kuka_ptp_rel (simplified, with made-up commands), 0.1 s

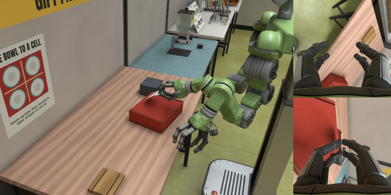R joints -65 11 56 47 -26 -106 95, 511 217 162, 88 -15 -44, 44 -7 90, 0, tips 19 -7 146, 18 6 146, -18 7 146, -18 -6 146. L joints 67 -27 82 84 73 -149 -137, 291 562 149, 35 31 -88, 66 59 47, 70, tips 19 43 147, 18 -43 146, -18 -44 146, -18 43 147. Torso joints 594. Base. Camera 148 1356 830, 32 -80 -51, -92 -39 3

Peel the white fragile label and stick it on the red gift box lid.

R: PTP_REL {A1 -0.24, A2 0.21, A3 -0.32, A4 -0.23, A5 -0.54, A6 0.23, A7 0.31}
L: GRIP(69.8)
